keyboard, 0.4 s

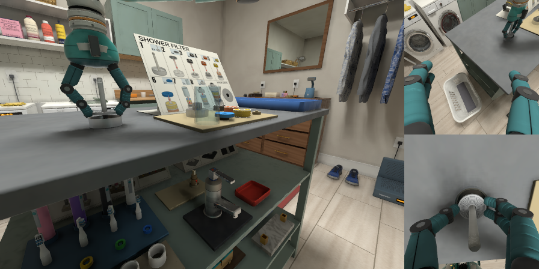R -217 36 351, 1 100 2, 80 -2 60, 40, tips 0 -29 145, 12 28 146, -12 28 146. L -406 -181 4, -12 61 79, 98 21 -2, 126, tips 0 75 145, 12 -74 147, -12 -74 147. Base. Head -33 15. Camera 955, 0 26 97, 100 0 0

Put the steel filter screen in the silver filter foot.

R> r2 w1 z7 thumb 0 -13 2 index 0 11 2 middle 0 11 2
